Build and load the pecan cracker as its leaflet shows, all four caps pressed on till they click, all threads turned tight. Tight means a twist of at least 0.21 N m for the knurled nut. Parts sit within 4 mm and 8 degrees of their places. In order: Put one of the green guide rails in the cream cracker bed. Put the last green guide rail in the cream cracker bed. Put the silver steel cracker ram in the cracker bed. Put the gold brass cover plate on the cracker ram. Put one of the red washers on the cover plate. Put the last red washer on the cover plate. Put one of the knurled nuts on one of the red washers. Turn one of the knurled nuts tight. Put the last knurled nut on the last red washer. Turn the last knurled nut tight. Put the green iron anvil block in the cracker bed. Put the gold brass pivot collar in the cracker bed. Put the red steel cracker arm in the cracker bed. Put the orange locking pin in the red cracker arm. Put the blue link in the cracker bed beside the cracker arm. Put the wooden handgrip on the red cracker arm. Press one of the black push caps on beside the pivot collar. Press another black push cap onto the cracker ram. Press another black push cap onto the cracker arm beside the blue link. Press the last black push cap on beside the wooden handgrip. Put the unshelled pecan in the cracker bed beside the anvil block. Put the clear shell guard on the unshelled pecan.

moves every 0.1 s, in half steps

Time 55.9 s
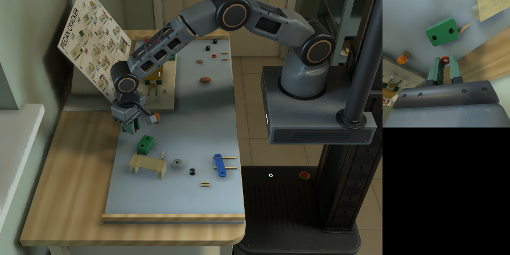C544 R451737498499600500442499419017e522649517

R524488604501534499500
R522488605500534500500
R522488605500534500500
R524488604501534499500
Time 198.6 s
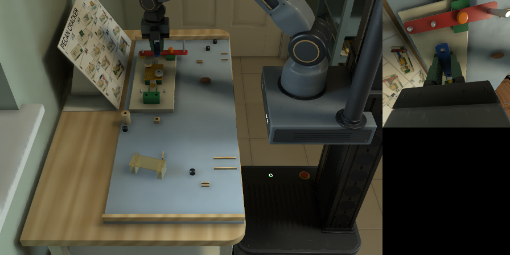C544 R464729589500600500600500499021e533637559

R475534556
R487540529
R496526507
hold
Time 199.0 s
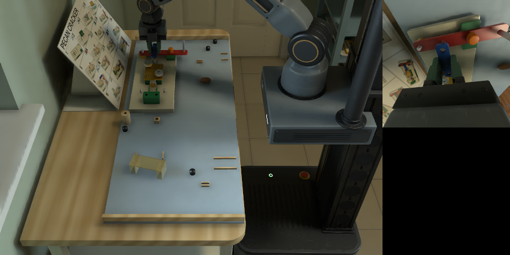C544 R462735595500600500600500499021e529644564

hold
R500500500
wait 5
R500504500500502500500
R500510500
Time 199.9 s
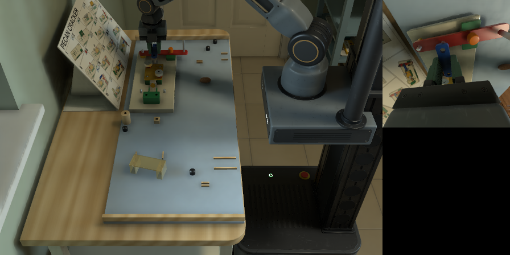C544 R462736595500600500600500498021e528644564

R500512500
R500512500
R501518499
R501522499
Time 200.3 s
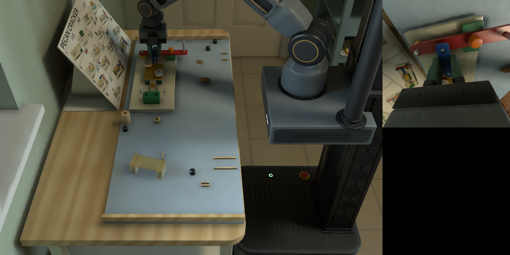C544 R462739595500600500600500498021e527645564

R500520500
R500512500
hold
hold
R500502500499500499510
